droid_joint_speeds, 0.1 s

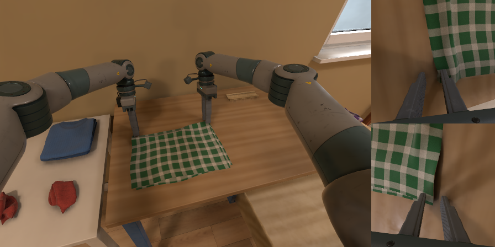R joints 89 27 -96 55 -80 97 -62, 715 -271 864, -26 0 -96, 96 0 -26, 28. L joints 92 5 -106 46 -68 91 -50, 713 53 864, -26 0 -97, -97 0 26, 28. Torso joints 652. Base. Head -14 41. Camera 139 -22 1385, 72 -19 -66, -25 -97 0

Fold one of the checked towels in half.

[0.01, 0.01, 0.00, 0.02, 0.00, 0.01, 0.01, 0.78, 0.00, -0.02, 0.00, -0.07, 0.00, 0.03, -0.04, 0.78, 0.000, 0.000, 0.000, 0.00, 0.00, 0.00]
